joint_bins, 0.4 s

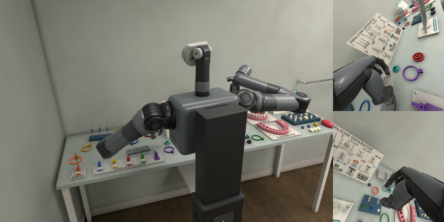R joints -41 76 47 140 65 -75 49, 419 -431 1182, 0 1 -100, 95 -32 0, 17, tips 17 23 124, 26 69 125, 6 44 75, -13 40 67. L joints 22 52 -44 121 45 -56 10, 505 91 963, 2 -1 -100, -64 76 -3, 19, tips 17 -22 108, 26 -69 110, 6 -45 65, -13 -42 58. Torso joints 768. Base. Camera -854 480 1754, 87 -30 -40, -34 -94 -4

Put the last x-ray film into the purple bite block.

128 128 128 128 128 128 128 44 128 128 128 128 128 128 128 128 128 128 128 128 119 167 129 146 211 143 19 10 128 128 128 128 128 128 128 128 128 128 128 128 128 128 128 128
